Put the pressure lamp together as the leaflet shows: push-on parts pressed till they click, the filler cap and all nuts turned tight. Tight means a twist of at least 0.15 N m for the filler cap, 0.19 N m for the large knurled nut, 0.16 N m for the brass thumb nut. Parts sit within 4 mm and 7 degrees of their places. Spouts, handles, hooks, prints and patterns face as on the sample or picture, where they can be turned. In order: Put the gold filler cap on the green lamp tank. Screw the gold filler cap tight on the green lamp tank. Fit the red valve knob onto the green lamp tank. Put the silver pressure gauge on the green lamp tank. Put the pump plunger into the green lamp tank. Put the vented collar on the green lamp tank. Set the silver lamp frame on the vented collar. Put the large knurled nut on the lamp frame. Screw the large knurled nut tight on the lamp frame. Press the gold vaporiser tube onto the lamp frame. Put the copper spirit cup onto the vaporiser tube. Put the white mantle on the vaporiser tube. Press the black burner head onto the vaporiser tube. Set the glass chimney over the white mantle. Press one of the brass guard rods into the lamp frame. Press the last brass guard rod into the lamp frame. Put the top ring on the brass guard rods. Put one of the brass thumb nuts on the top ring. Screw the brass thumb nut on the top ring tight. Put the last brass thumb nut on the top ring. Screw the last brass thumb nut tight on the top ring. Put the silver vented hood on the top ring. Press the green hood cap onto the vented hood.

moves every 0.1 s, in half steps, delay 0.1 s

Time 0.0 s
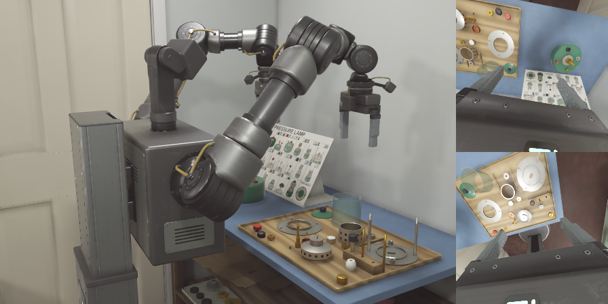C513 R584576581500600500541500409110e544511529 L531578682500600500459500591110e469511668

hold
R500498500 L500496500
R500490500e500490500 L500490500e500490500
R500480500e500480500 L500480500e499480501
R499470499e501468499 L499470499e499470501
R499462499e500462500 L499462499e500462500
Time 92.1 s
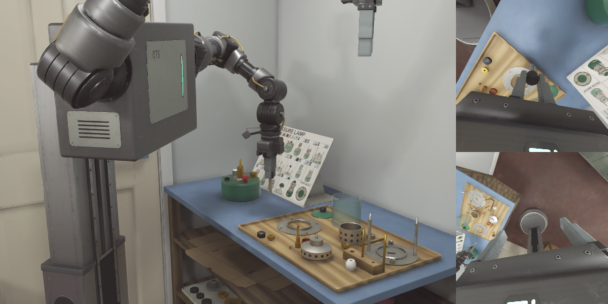C513 R559514478500600500472500404110e495449464 L528624671500600500552500586023e486516693

L433490609e416466509
L432490612500496500500e429468503
L432488612502496499500e434470500
L432488612502496499500e445474498
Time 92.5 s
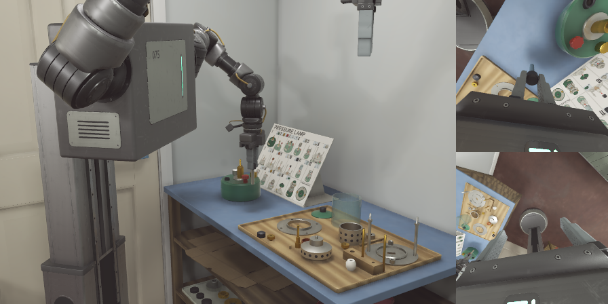C513 R559514478500600500472500404110e495449464 L516622691500600500549500587023e473511694

L433488609500496500500e454482498
L433490609501496502500
L437490604503496501500
L445498587502496499500
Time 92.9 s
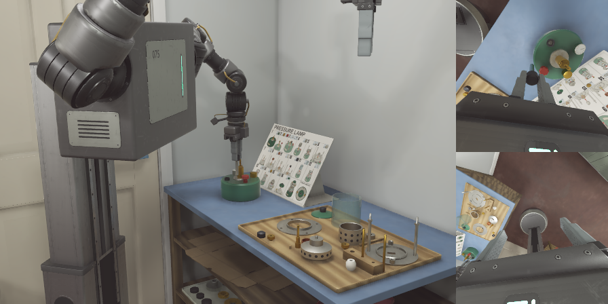C513 R559514478500600500472500404110e495449464 L502620714500600500547500588023e463506693

L458508570500496500500
L476522541
L489530521
L497522507
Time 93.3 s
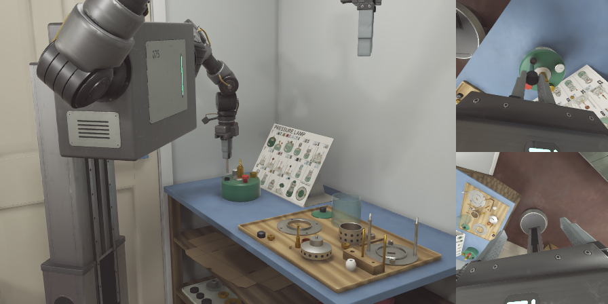C513 R559514478500600500472500404110e495449464 L495622726500600500545500589023e463508693

hold
hold
hold
hold
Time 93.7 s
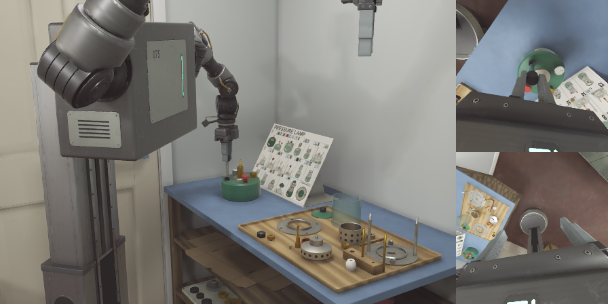C513 R559514478500600500472500404110e495449464 L495624727500600500545500589023e465510694

hold
L500508500
L498518501
L500524500
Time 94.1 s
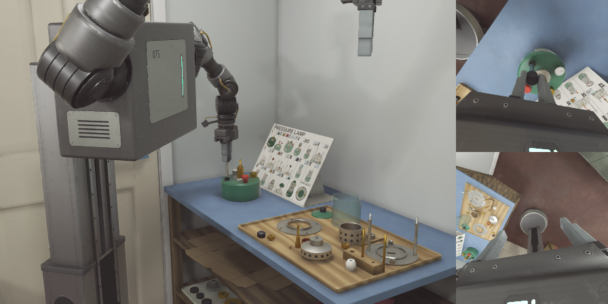C513 R559514478500600500472500404110e495449464 L494625727500600500545500589023e465510694

L500528500
L500534500
L500544500
L500550500
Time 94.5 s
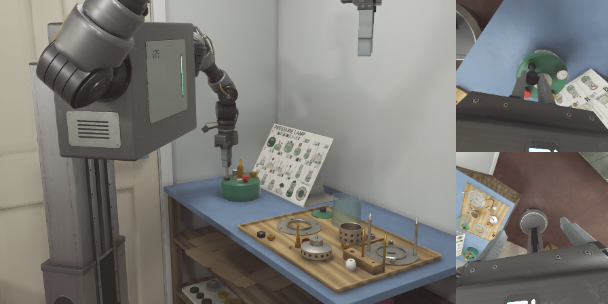C513 R559514478500600500472500404110e495449464 L494631727500600500545500589023e467513694

L500552500
L501546502500500500500
L502538503e557510498
L505528509504500500500e586500495
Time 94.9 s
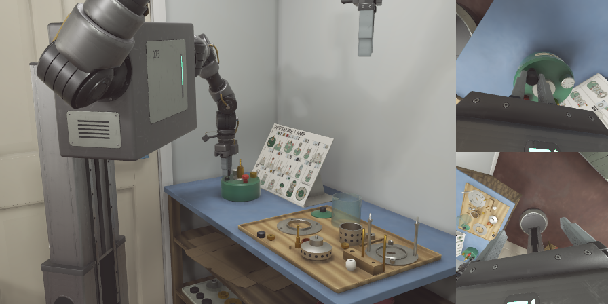C513 R559514478500600500472500404110e495449464 L495640727500600500545500589023e472519694

L501530502503500501500e590508490
L500530496500500500500e563518492
hold
hold
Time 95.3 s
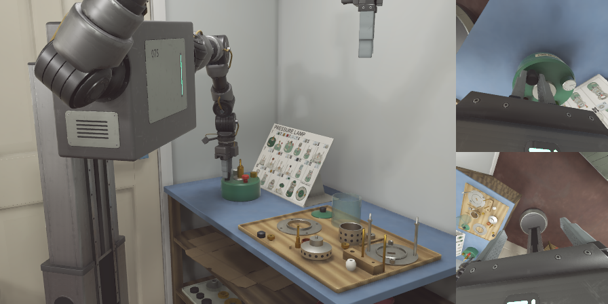C513 R559514476500600501472501404110e495448464 L495641727501600501545499589023e486519693

hold
hold
L500518496
Re497500502 L500506496e504494500
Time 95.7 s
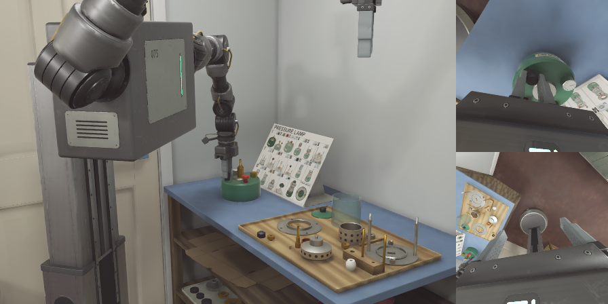C513 R559514476500600500472500404110e495448464 L495641727501600501545499589023e486519693

L500500496e505488497
L498498497
L498496497
hold
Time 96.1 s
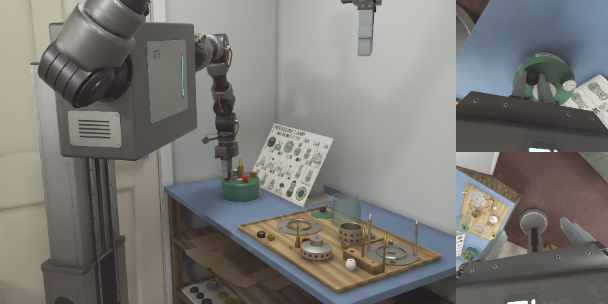C513 R559514479500600500472500404110e495448464 L495641727500600500545499589023e485517693

hold
hold
hold
L500498500500500500511
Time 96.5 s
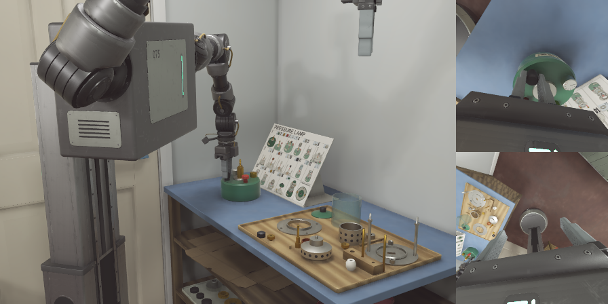C513 R559514478500600500472500404110e495448464 L494641727500600500545500589023e486517693

hold
hold
hold
L500490500
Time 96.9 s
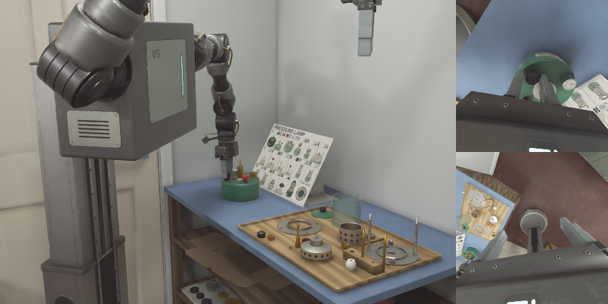C513 R559514478500600500472500404110e495448464 L495641727500600500545500589034e486517693

L498472501
L498446501
L499422498
L506412491
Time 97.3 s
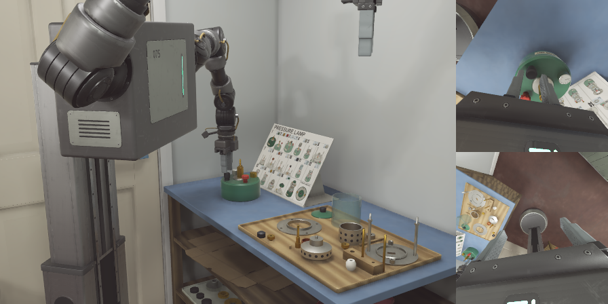C513 R559514478500600500472500404110e495448464 L495634727500600500545500589034e482512693

L514414480
L532440460498500501540
L553472437498500501540
L573500416498500501540
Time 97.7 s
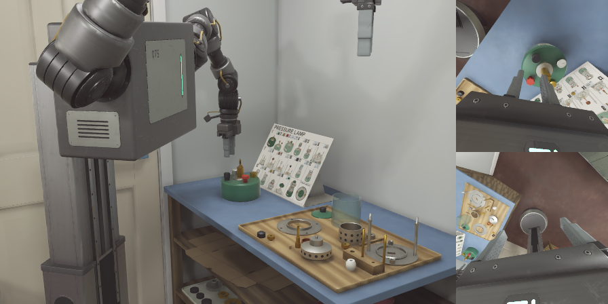C513 R559514478500600500472500404110e495448464 L499618722500600500545500589034e475498692

L583512402500500500540
L587516397500500500532
L588516395
L587516393
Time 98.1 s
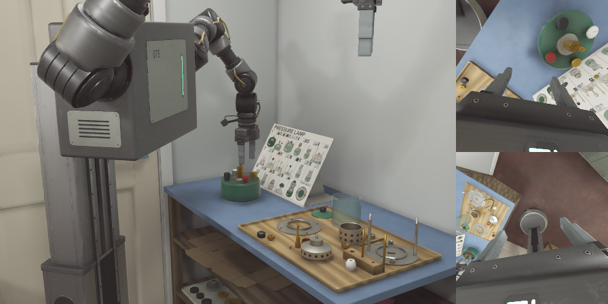C513 R559514478500600500472500404110e495448464 L516621702500600500545500589082e480499691

L586516396
L588516395
L588516395
L590516394
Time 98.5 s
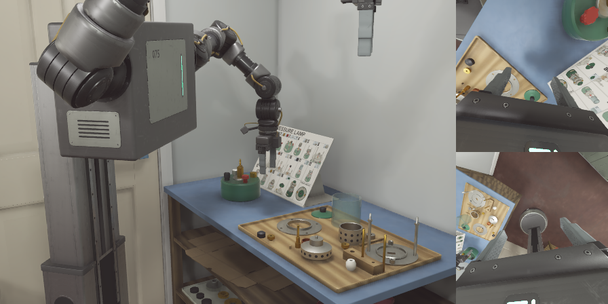C513 R559514478500600500472500404110e495448464 L536624678500600500545500589082e493513691

L588516395
L588514395
L586514396
L588516395
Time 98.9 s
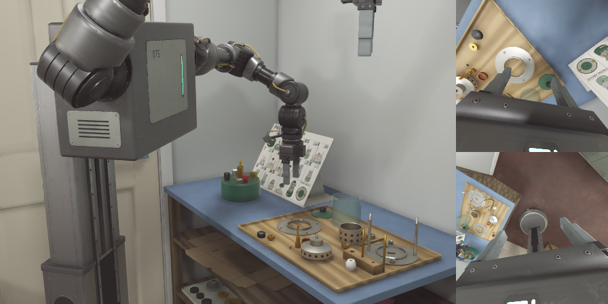C513 R559514478500600500472500404110e495448464 L552627659500600500545500589082e504526687

L588516395e591566435
L588516395e595552426
L588514395e597530417
L585516394e597512410
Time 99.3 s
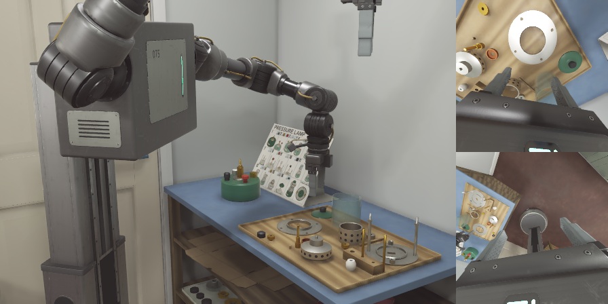C513 R559514478500600500472500404110e495448464 L570630638500600500545500589082e523540674

L586516396e592504404
L577530411
L557552432
L535564458
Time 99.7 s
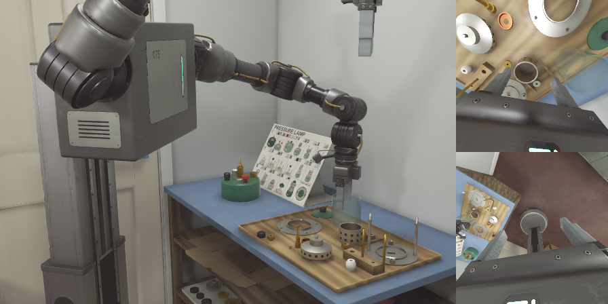C513 R559514478500600500472500404110e495448464 L588637616499600500545500589082e544545650

L515556482499500498500
L502538496
hold
L498504501
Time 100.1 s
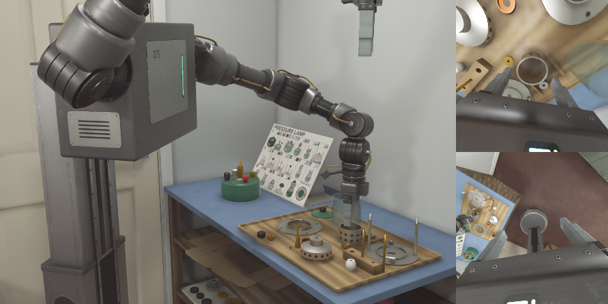C513 R559514478500600500472500404110e495448464 L590645614500600500545500589082e545549645

hold
hold
L500512500
L500526500
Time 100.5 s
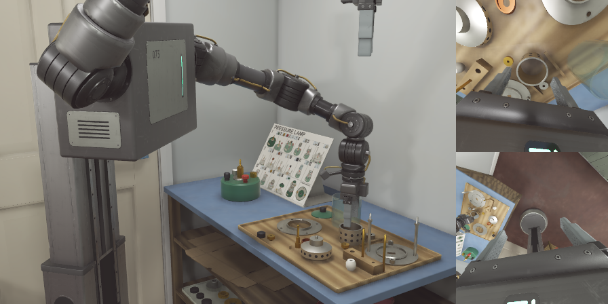C513 R559514478500600500472500404110e495448464 L590646614500600500545500589082e545550645

L500532500
L500528500
L500518500
L500508500
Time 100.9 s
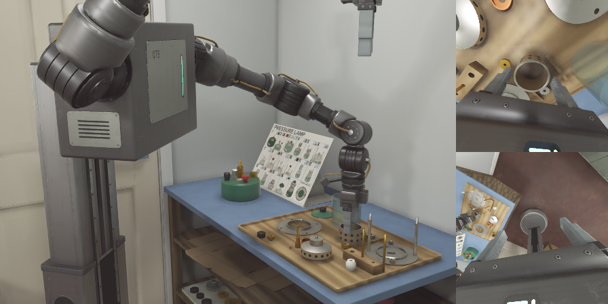C513 R559514478500600500472500404110e495448464 L590652614500600500545500589082e545553643

L500502500
hold
L499500498500500500496
hold
hold
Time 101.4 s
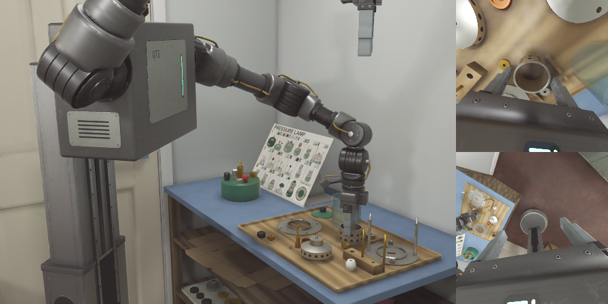C513 R559514478500600500472500404110e495448464 L590652614500600500545500589080e545553643

L500500500500500500496
hold
L498500501500500500496
hold
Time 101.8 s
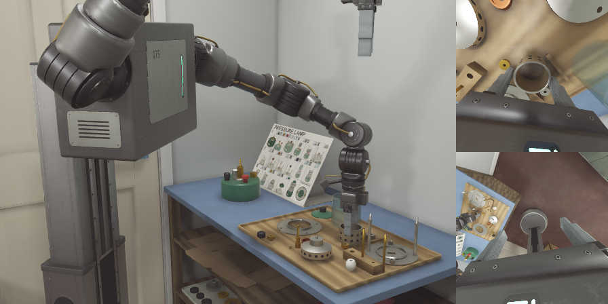C513 R559514478500600500472500404110e495448464 L590652614500600500545500589074e545553643

L500498500500500500496
hold
L500498500500500500496
L500500500
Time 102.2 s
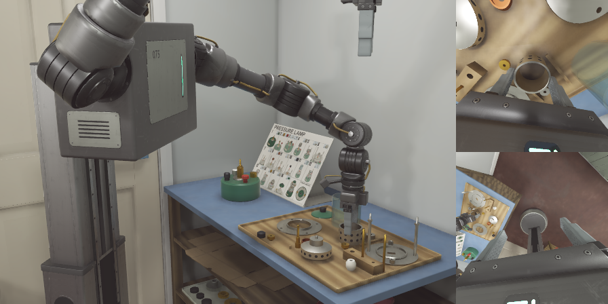C513 R559514478500600500472500404110e495448464 L590652614500600500545500589069e545553643

hold
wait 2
L500480500
L500456500
L500422500
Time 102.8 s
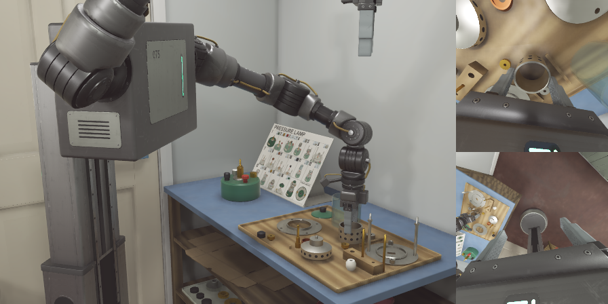C513 R559514478500600500472500404110e495448464 L590650614500600500545500589069e545553643

L495400503
L485394521e493432546
L470406544e484420559
L450434572e459428579
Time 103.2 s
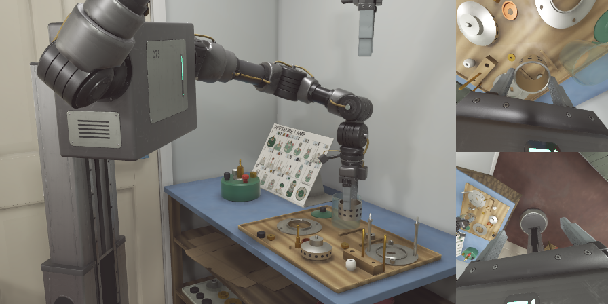C513 R559514478500600500472500404110e495448464 L588631617501600500545500589069e544543650

L432462596
L421476612
L420482614500502500500
L420484614
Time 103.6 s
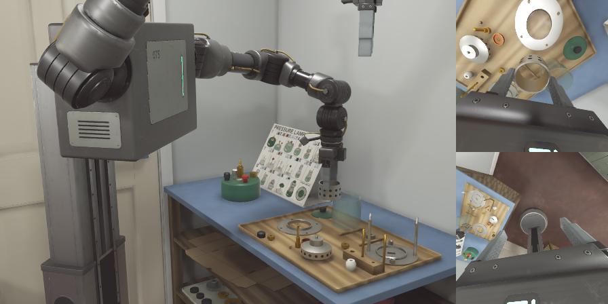C513 R559514478500600500472500404110e495449464 L575622636500600500545500589069e533532668

L421484612
L421484609
L422484611
L422484613
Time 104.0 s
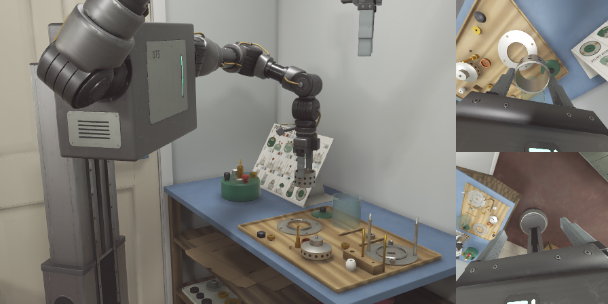C513 R559514478500600500472500404110e495449464 L558619659501600500546500589069e512526683

L420484614
L420484614
L421482612
L422482611
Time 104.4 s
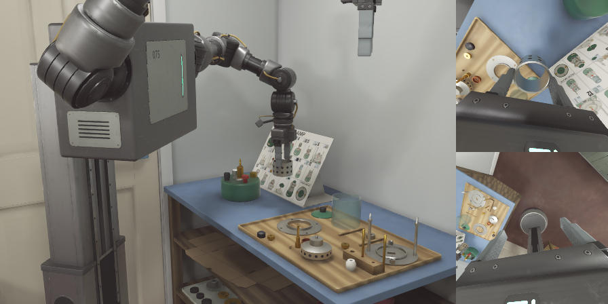C513 R559514478500600500472500404110e495449464 L542616683500600500546500589069e492518691

L422484611
L421484612501502502500e436476506
L422484611
L424484610
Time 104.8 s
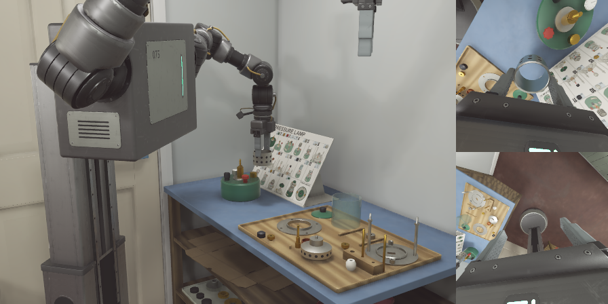C513 R559514478500600500472500404110e495449464 L526613706500600500547500588069e477510693

L426484609
L432486596
L446492577
L465506550
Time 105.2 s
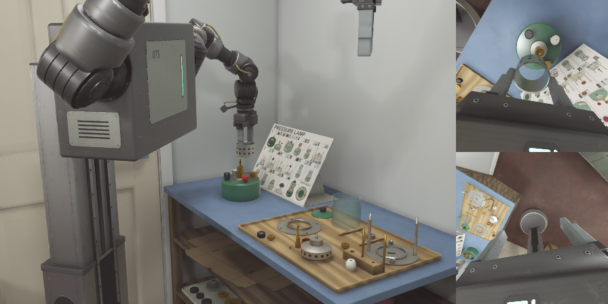C513 R559514478500600500472500404110e495449464 L511610726500600500547500588069e471507693

L482520525
L494518509
hold
hold
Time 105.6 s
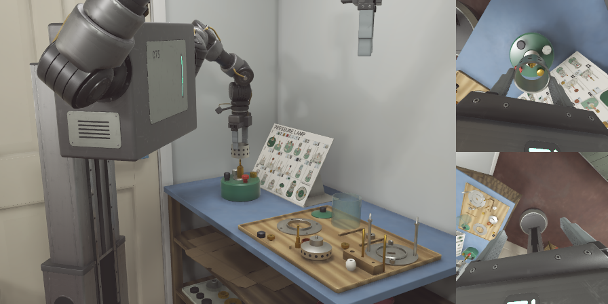C513 R559514478500600500472500404110e495449464 L508613732500600500547500588069e471508694

hold
hold
hold
L500514500
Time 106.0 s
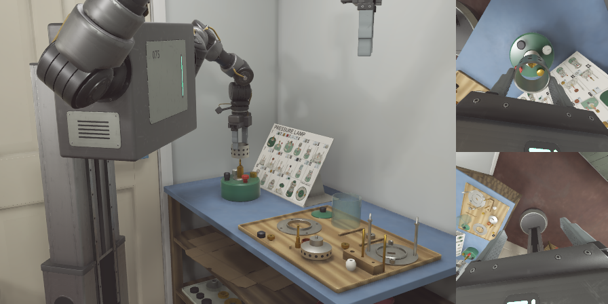C513 R559514478500600500472500404110e495449464 L508613732500600500547500588069e471508694

L499532498
L499552498
L500562500
L500566500
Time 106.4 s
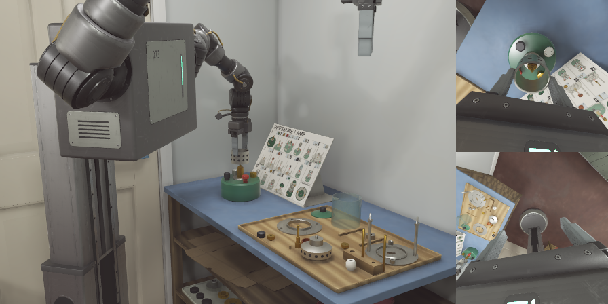C513 R559514478500600500472500404110e495449464 L508621732500600500547500589069e474511694

L500562500
L500548500
L499536498
L499524498
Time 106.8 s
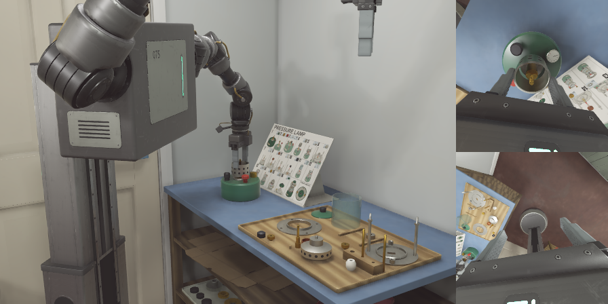C513 R559514478500600500472500404110e495449464 L508632732500600500547500589069e480518693

L497518499
L500510500
hold
L500500500
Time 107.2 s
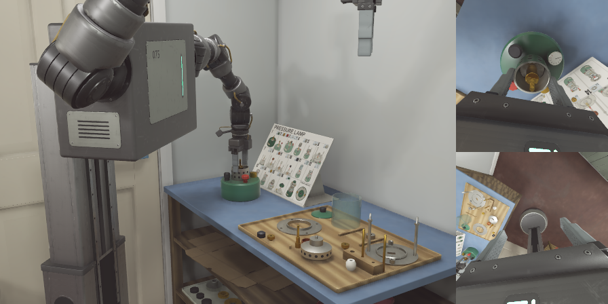C513 R559514478500600500472500404110e495449464 L508636731500600500547500588069e483520693

hold
hold
L500500500500500500510
hold
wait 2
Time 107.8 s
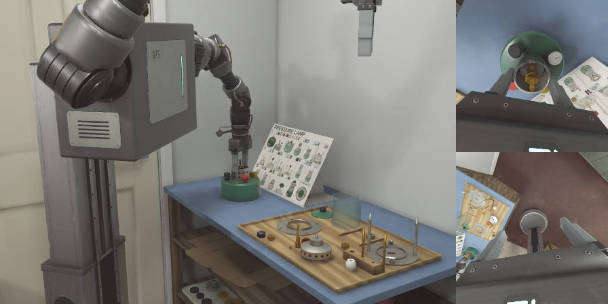C513 R559514478500600500472500404110e495449464 L508636732500600500547500588077e483520693

hold
hold
L499490498
L499474498
L501456497
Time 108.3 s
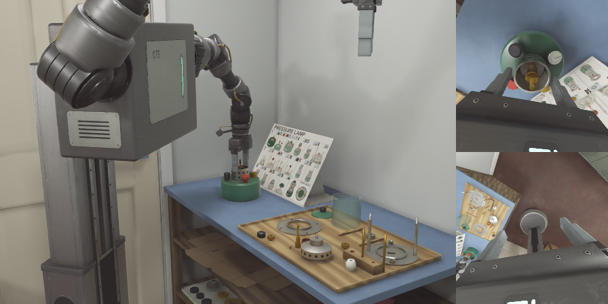C513 R559514478500600500472500404110e495449464 L508634731500600500547500588079e482520693

L505446492500498500500
L516454476500496500519
L533474454500494500500
L552492428500492500500
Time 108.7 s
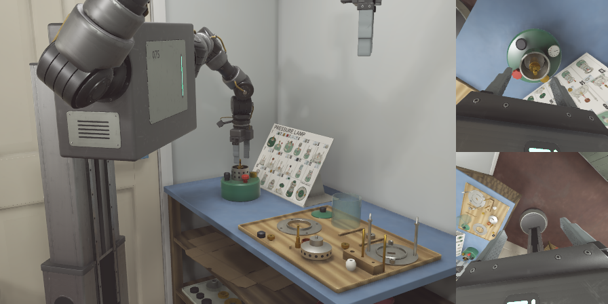C513 R559514478500600500472500404110e495449464 L511625727500600500544500590082e476514694

L569500409500488500500
L576502398498488501500
L578500394497488499500
L580500390499488498500
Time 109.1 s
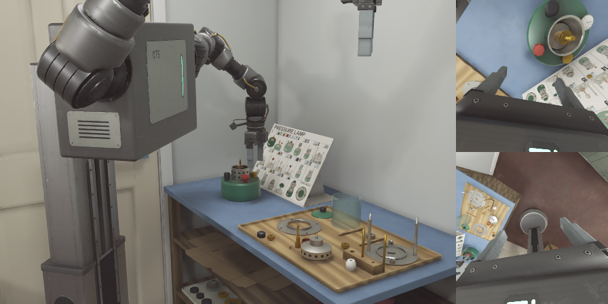C513 R559514478500600500472500404110e495449464 L524625710500600500538500593098e479514693

L579500391500486500500
L580500390500486500500
L580500393500488500500
L580500393500488500500
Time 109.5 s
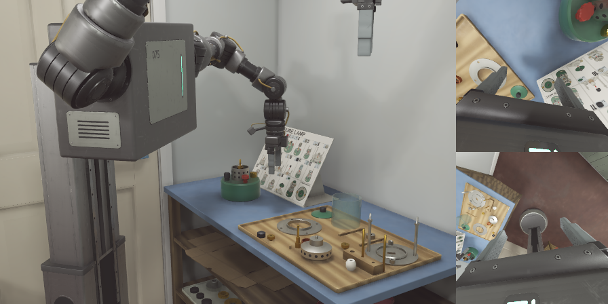C513 R559514478500600500472500404110e495449464 L540625688500600500529499596098e489518692

L580500393500488500500
L579500391498488501500
L579500391497488499500e590522459
L579500391499486498500e594518450
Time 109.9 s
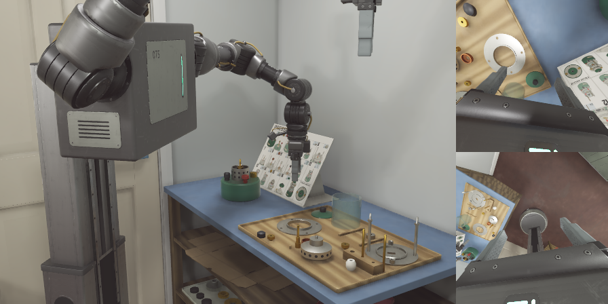C513 R559514478500600500472500404110e495449464 L557625665500600500520500598098e506524686

L580498393500486500500e596516442
L577500392500488500500e596516434
Re499502503 L579498391500488500500e593516427
L580498393500488500500
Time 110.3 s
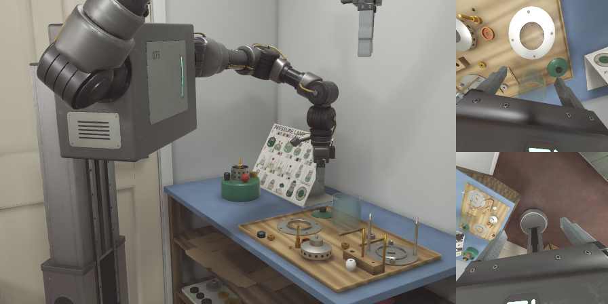C513 R559514478500600500472500404110e495449465 L573625643500600500511500599098e525527675

L579500391500488500500
L579502391500488500500
L579500391500488500500
L579500391500486500500
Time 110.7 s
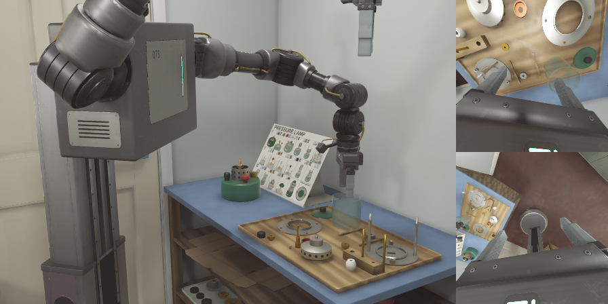C513 R559514478500600500472500404110e495448464 L589625621500600500502500600098e543531657

L581498390501486497500
L578508394501488497500
L573524401500488500500
L559548420500488500500
